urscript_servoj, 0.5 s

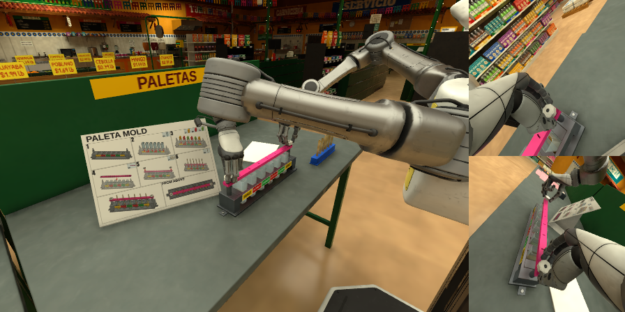R joints 104 63 -122 105 -36 23 126, 572 -116 938, 0 0 -100, 31 95 0, 28, tips 15 27 134, 26 71 135, 6 72 135, -11 47 60. L joints 93 55 -93 99 119 -106 -150, 571 275 936, 0 1 -100, 87 -49 -1, 28, tips 15 -26 135, 26 -70 135, 7 -71 135, -11 -45 62. Torso joints 661. Base. Camera 122 742 1328, 60 -67 -44, -75 -67 -1
servoj([1.8181, 1.1003, -2.1209, 1.8259, -0.6344, 0.3973, 2.2047]) # right
rq_move(186) # right
set_thumb([0.015, 0.027, 0.134]) # right
set_index([0.026, 0.071, 0.135]) # right
set_middle([0.006, 0.072, 0.135]) # right
set_ring([-0.011, 0.047, 0.060]) # right
servoj([1.6292, 0.9597, -1.6257, 1.7192, 2.0799, -1.8548, -2.6199]) # left
rq_move(186) # left
set_thumb([0.015, -0.026, 0.135]) # left
set_index([0.026, -0.070, 0.135]) # left
set_middle([0.007, -0.071, 0.135]) # left
set_ring([-0.011, -0.045, 0.062]) # left
set_torso([0.661])
set_base([0.000, 0.000, 0.0000])

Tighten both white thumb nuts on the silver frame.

servoj([1.6401, 0.9238, -1.8695, 1.4540, -0.5441, 1.1578, 1.3400]) # right
rq_move(152) # right
set_thumb([0.014, 0.021, 0.134]) # right
set_index([0.026, 0.079, 0.135]) # right
set_middle([0.006, 0.080, 0.135]) # right
set_ring([-0.011, 0.044, 0.069]) # right
servoj([1.6102, 1.0855, -1.6344, 1.5862, 2.4150, -1.5565, -1.9743]) # left
rq_move(153) # left
set_thumb([0.014, -0.022, 0.134]) # left
set_index([0.026, -0.080, 0.135]) # left
set_middle([0.007, -0.079, 0.135]) # left
set_ring([-0.011, -0.044, 0.070]) # left
set_base([0.000, 0.000, -0.0001])
